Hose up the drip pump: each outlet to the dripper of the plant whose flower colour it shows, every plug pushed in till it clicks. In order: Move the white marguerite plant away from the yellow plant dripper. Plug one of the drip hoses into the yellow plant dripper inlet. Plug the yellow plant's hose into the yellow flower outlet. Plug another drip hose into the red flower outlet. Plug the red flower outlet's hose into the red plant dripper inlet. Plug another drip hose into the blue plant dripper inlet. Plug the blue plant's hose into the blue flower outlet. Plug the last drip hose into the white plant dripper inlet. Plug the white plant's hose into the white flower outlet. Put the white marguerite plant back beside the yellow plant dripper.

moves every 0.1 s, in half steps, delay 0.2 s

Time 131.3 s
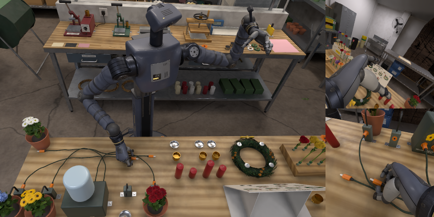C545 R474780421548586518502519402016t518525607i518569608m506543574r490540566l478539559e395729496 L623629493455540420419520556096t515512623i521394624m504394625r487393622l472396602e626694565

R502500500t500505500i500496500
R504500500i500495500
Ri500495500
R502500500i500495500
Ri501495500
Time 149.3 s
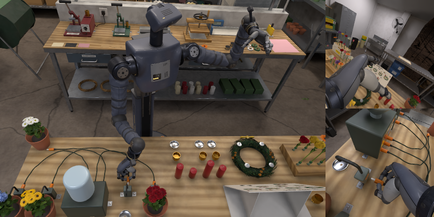C545 R472770382529590467404528491003t518533607i518558609m507545562r490542556l478541551e449748467 L623629493455540420419520556096t515512623i521394624m504394625r487393622l472396602e626694565

R500500490
R502500488
R504498484
R504498484
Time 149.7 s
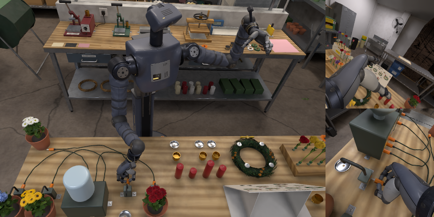C545 R472770379529590467404528491003t518533607i518558609m507545562r490542556l478541551e449748465 L623629493455540420419520556096t515512623i521394624m504394625r487393622l472396602e626694565

R504498484t501515492i503484489r500501499
R506498480t502517490i504482487
R508498480t502520488i504480485
R510496478t504522486i505477482e502494482
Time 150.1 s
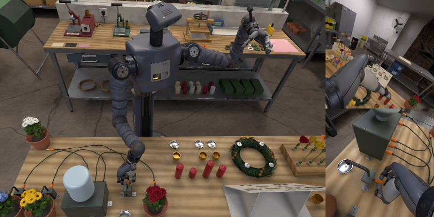C545 R473770377529590467404527492003t516534606i519558609m507545562r490543556l478541551e451747463 L623629494455540420419520556096t515512623i521394624m504394625r487393622l472396602e626694565

R512496478t505524485i506475480
R514496476t506525483
R514496474
R516496478
